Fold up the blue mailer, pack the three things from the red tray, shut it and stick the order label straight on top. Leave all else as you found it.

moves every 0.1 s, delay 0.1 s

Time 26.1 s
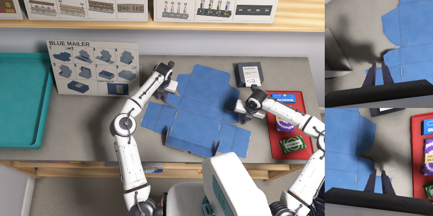C567 R602823370501600500595499469019e651736318 L506823401500600500595501469019e468747337

R482481505 L518481495
R479486506 L521486494
R476490507 L524491494e512490501
R471499508 L529499492e514493502
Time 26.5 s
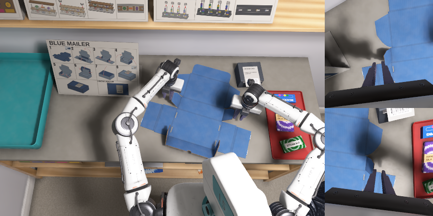C567 R595815372500600500595500469020e647733320 L514815399500600500595500469020e470743337

R468506509 L531505491
R470514509 L529514492
R476521507 L523521494
R484523505e485509508 L516523496
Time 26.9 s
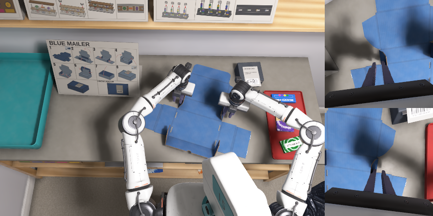C567 R582819376500600500595500469020e637735326 L526819395500600500595500469020e477742338

R490522503e489508506 L511522497
R493519502 L506519498
R496516501 L504516499
R498511501 L502510500
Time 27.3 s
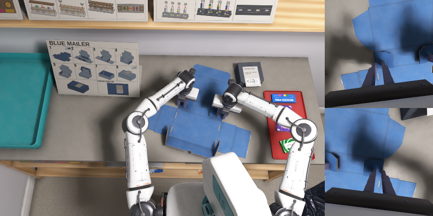C567 R578828378500600500595500469020e631739329 L530828393501600500595499469020e479746339

R500504500 L500503500
R504493499 L496492501
R510479498 L490479503
R517466496 L484466505e493483496
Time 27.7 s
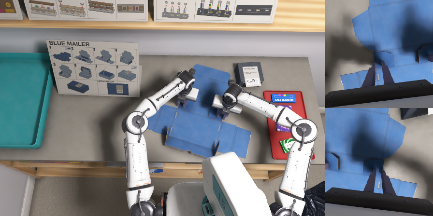C567 R580825378500600500595500469020e633738328 L528825394500600500595500469020e478746339

R522463493 L479463506e492481495
R526468492 L473468508
R524475490499500500530e520485485 L472475509500500500497
R498486487 L485486509
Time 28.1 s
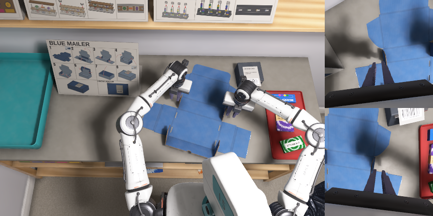C567 R589812374499600500595501469020e640733323 L519812397501600500595499469020e475740337

R468496484500500499540 L501496509502500500494
R453501482500500499540 L508501509
R451501481500501500540 L508500509503500500497
R452501481500500500540e467494508 L509500509503500499500
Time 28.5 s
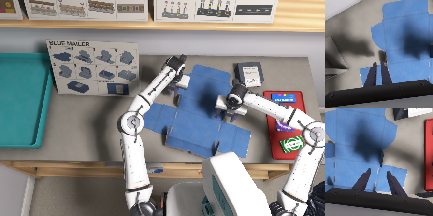C567 R575810368500600500595500469070e636729323 L519810401501600502595500469011e476740337

R454504482500500500540e465495507 L509500510503500499500
R460514486500500501529e470502507 L509500510503500499500
R470526489 L509500509503500500497
R484536494 L509500509502500500500
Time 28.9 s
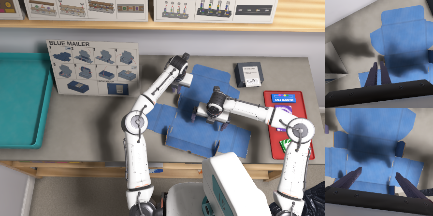C567 R557814361500600500595500469128e622728327 L523810405502600507595500469006e479741338

R494541498 L509499510502500499500
R499533500 L509500510503500499500
R500521500500500500500 L508500509503500499494
R500515500 L508500509503500499500
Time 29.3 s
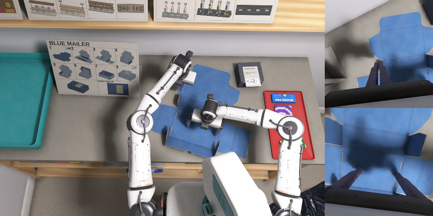C567 R554829360500600500595500469128e618736331 L527810409503599510595500469000e484742339

R500514500e497505502 L508500509503500499500
R501515499e497503501 L505501506
hold
R501515499
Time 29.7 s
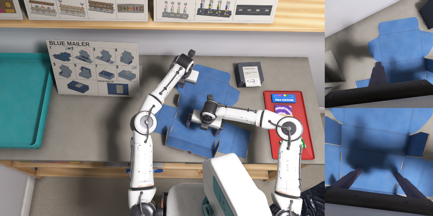C567 R554830360500600501595500469128e617736331 L530809411505599513595500469000e487743339

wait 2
L500501502
L500508501
L501521500
L501531499
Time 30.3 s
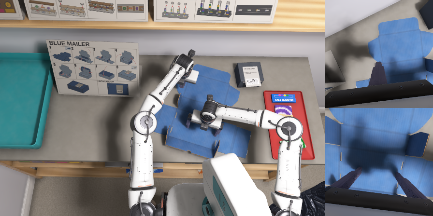C567 R554830360500600501595500469128e617736331 L530810411505599513595500469000e487743339

L501533498e496510502
L500523498
L498507496
L497496494
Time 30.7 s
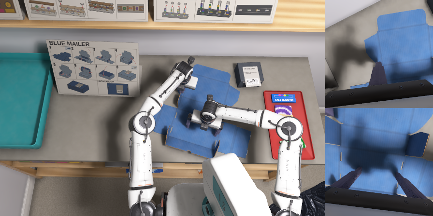C567 R554830360500600501595500469128e617736331 L531822410505599513595500469000e485747340

L498491494
L498490493
L497489492500500500500
L496489489501500500500
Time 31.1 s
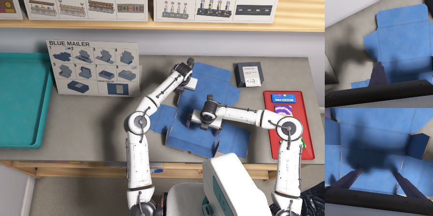C567 R554830360500600501595500469128e617736331 L530818407505599514595500469000e481744339

L495490485501500500500
L494491481
L493492478499500500500
L492495475e480487490
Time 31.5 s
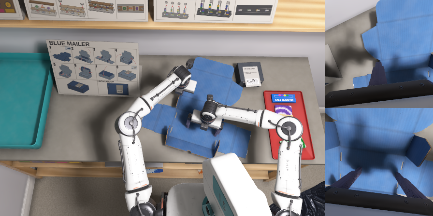C567 R554830360500600501595500469128e617736331 L528812402506598518595500469000e473739336

L491501472e481489490
L491507472e482493491
L491511472
L492515473
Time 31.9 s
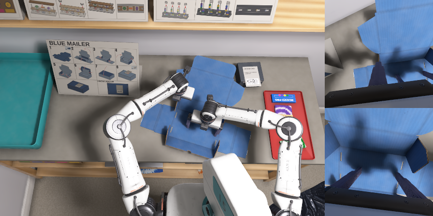C567 R554830360500600501595500469128e617736331 L525808392506598519595500469000e463733332

L492519475
L493520480
L495519487
R501510499 L496516492
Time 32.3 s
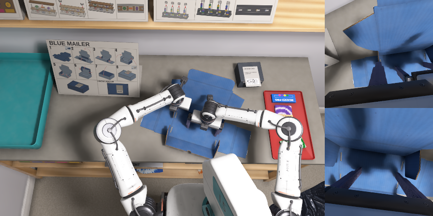C567 R554830360500600501595500469128e617736331 L521812381506598518595500469000e456732328

R501500499
R501487498499507500485
R501474497500518500500
R501468496500527500469
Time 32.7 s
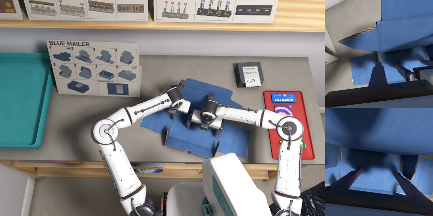C567 R554828360500600500594500465128e618735330 L520813379506598517595500469000e454733327

R501469495500530500500e502476489
R502471494499530500478e502476488
R503473493499529500500e503478488
R506477490500529500494e506479488
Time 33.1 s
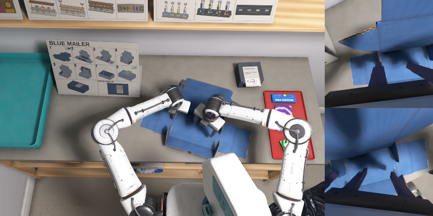C567 R554814357500600500571500429083e619725326 L520813379506598517595500469000e454733327

R508483486500529500500e508480487
R511489482499529500500e510481486
R514495479499530500500
R516498477499530500500
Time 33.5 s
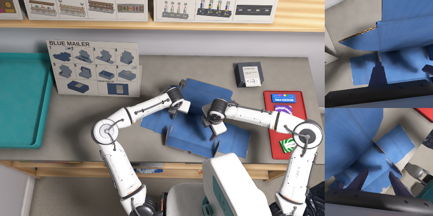C567 R558805350500600501534501406077e622715320 L520813379506598517595500469000e454733328

R517500475499529500500
R518501474499529500500
R518501474499529500500e500470469
R514501481500523499500e487464465
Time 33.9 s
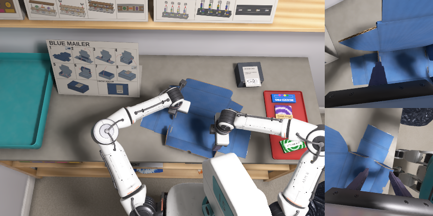C567 R565805339500600500490500401077e629708312 L520813379506598517595500469000e454733328

R506500492500512499500e488480479
Re496495495
hold
hold
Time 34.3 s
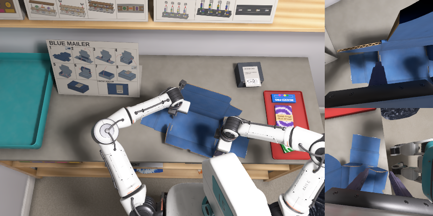C567 R568805334500600500468500405077e625699302 L520814379506598517595500469000e455733328

hold
R500509501
R499518503500501500500e490502505
R499521504e486501505
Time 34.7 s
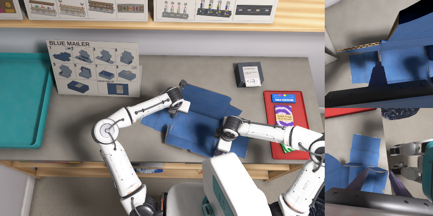C567 R568806334500600500469500405077e624699303 L520814379506598517595500469000e455733328

R499518506500501500500e488502505
R503508513e497504506
R506497521500500500491e505505505
R507494523e507505505
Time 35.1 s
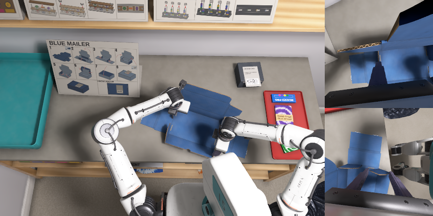C567 R568813337500600500467500406077e620701306 L520814379506598517595500469000e455733328

R507497522500500500483e505506506
R507502522
R506506522
R507511523
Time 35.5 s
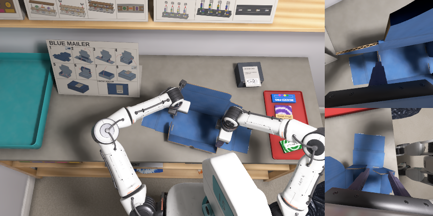C567 R571810346500600499467499406061e623703309 L520814379506598517595500469000e455733328

R508516522
R506518513
R504517503 L500503500499500500536
R502515497 L500494500
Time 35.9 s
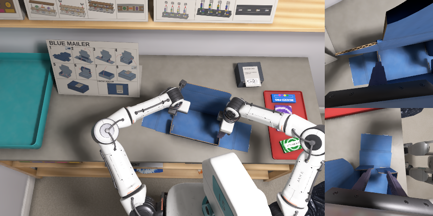C567 R574812355499600500467499406059e624708313 L520814379506598517595500469000e455733328

R501514495500500499500 L499483499497501501500e504491498
L498483494490501503500
L498492488484502505500
L498504488488502504500
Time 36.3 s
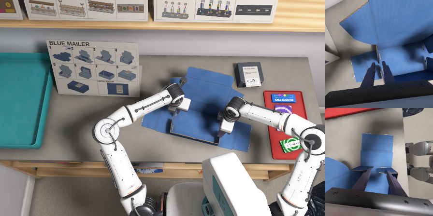C567 R574812356499600500467500406059e624708313 L520809378504599511595500469035e457731328

L498515492495501502500
L498529496
L500539499e501514506
L501541500e502514506
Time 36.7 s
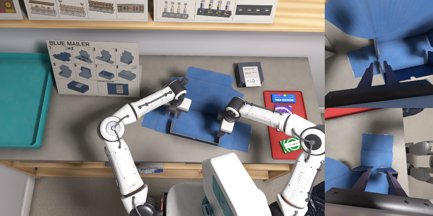C567 R574812356499600501467500406059e624708313 L519815374500600500594500467036e459734331

L501534500500500500464
L500520501
hold
hold
